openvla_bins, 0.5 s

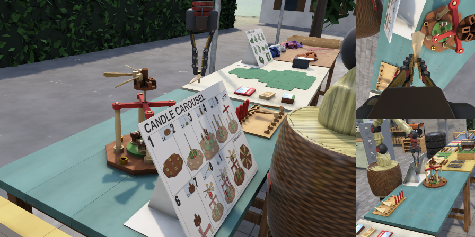R 68 -160 974, -2 92 39, -100 -6 8, 10. Base. Camera 500, 5 -93 -38

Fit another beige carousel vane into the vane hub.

73 120 83 128 61 100 0 128 128 128
